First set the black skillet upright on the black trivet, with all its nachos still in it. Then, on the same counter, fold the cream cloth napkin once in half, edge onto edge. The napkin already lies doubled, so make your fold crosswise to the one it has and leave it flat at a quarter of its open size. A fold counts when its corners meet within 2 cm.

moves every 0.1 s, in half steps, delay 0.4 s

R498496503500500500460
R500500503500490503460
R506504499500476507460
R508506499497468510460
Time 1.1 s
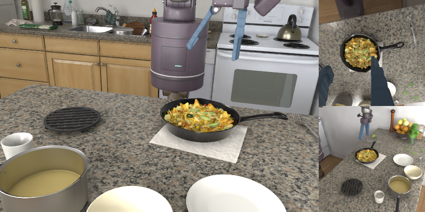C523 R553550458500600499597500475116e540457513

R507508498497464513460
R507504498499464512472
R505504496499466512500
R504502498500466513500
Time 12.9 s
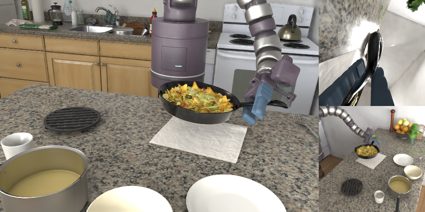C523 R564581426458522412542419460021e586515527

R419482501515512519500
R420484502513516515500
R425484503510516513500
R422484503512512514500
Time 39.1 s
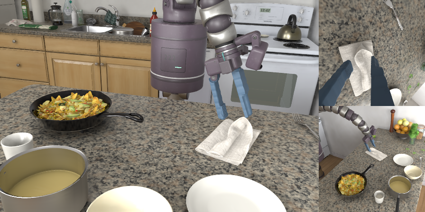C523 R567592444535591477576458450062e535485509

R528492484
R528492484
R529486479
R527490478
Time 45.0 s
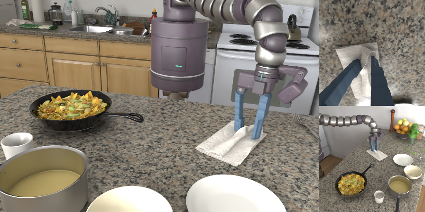C523 R572605439494599492578500438034e561518501

hold
R498504506499500502488
hold
R496502505500500500500
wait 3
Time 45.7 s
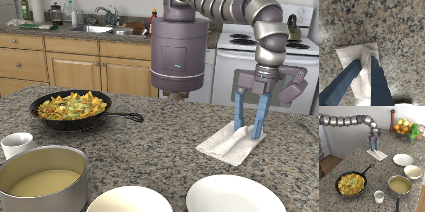C523 R572605439494599492578500438031e561519501

hold
hold
hold
hold
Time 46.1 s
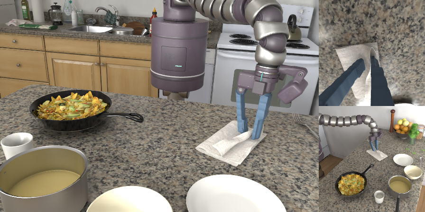C523 R572605439494599492578500438022e561519501

hold
hold
R498504506500500500491
hold
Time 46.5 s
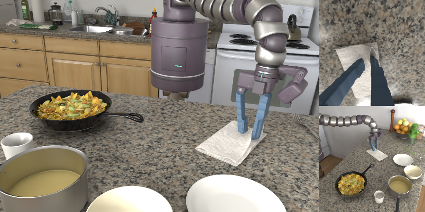C523 R572605439494599492578500438022e561519501

hold
hold
hold
hold
R499496502498502496500e505530506
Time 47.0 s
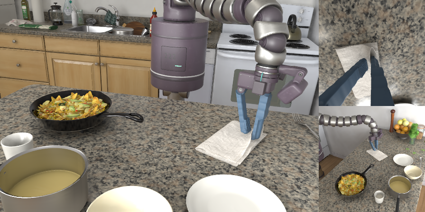C523 R572605439494599492578500438013e561518501

R500486500496500495500e505544514
R502482497492496497500e511518519
R505484496492498494500e517476518
R509480495493500492500e513462515
R512472491490498490500e512456517
R512468491489498489500e514440518
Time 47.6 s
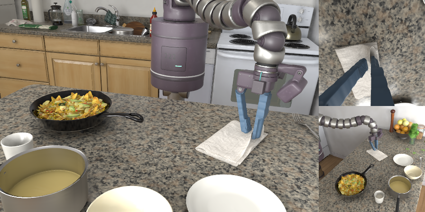C523 R572604438497599490578496438013e562526503

R512460491487500487500e510430520
R509458495487498487500
R506466499492498491500
R502482501495500496500
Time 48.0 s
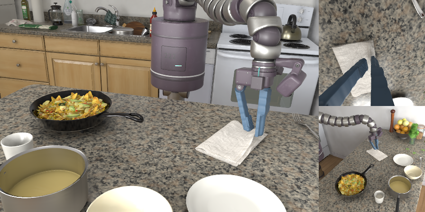C523 R575600436505599484579487440013e564515507

hold
hold
hold
hold
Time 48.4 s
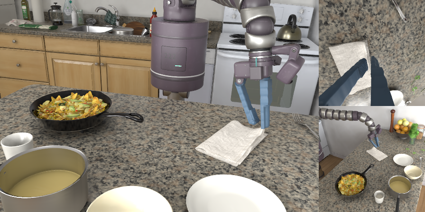C523 R577593435513597477577476441013e564505510

hold
R499494502
hold
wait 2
R498502526510500507537e512496494
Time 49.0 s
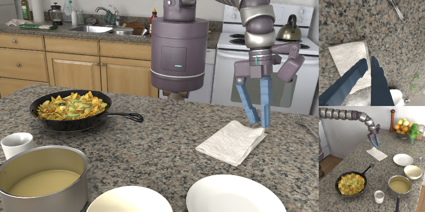C523 R577593435513596477577476441013e564505510

R501508548516502515500
R503512555519502517500
R503516552519502517500e525516487
R499528537517502513500e511518476
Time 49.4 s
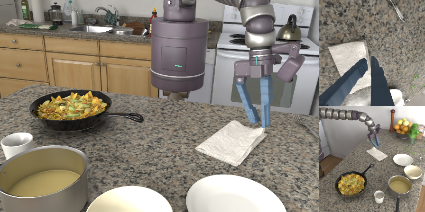C523 R576594436511597479578479441014e565504510

R500530523514502508500
R500528510e495530481
R506518502503500500500
R503510500e491516488
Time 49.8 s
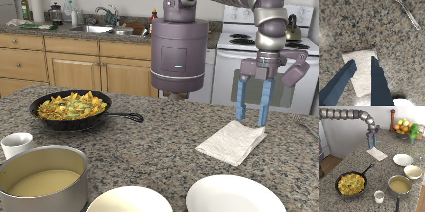C523 R578598446499600492578496438050e571506509

R503510500e491510488
R502508501
R499500502
R499486502498500499500e498472499
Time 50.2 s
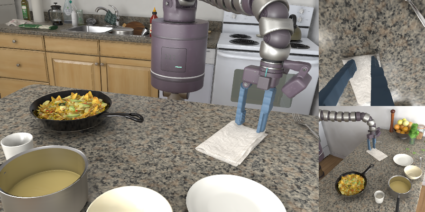C523 R578604446496600496578500437050e570511506

R500474500496500499500
R502462501494500498500
R503460500492498497500
R508448496489498494500
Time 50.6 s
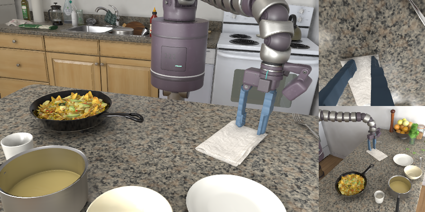C523 R579605446497600495578500438050e569509505

R509438495486498492500
R514428495485498491500
R514430495485498491500
R511440496487500490500
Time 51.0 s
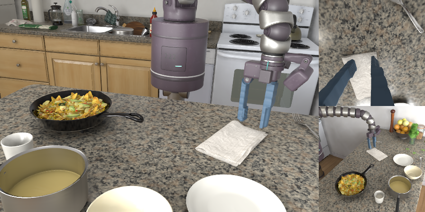C523 R580596445499599489579494438050e569495507

R508456496492500494500
R503476500497500498500
hold
R498496503
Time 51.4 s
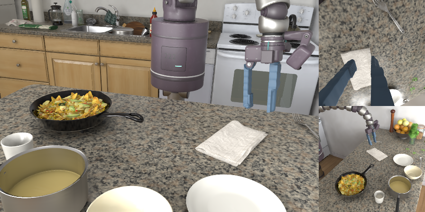C523 R583582444507597478578481441050e565478512

hold
hold
hold
hold
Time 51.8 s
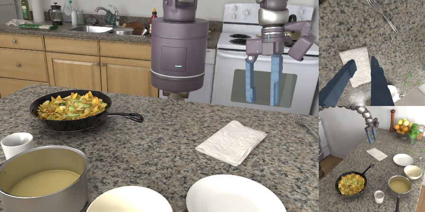C523 R584580443508597476578479441050e564476512

hold
hold
hold
hold
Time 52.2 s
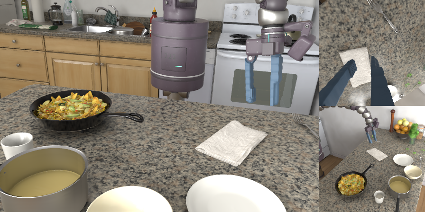C523 R584580443508597476578479441050e564476512

hold
hold
hold
hold
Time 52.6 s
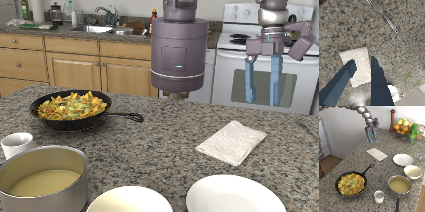C523 R584580443508597476578479441050e564476512

done
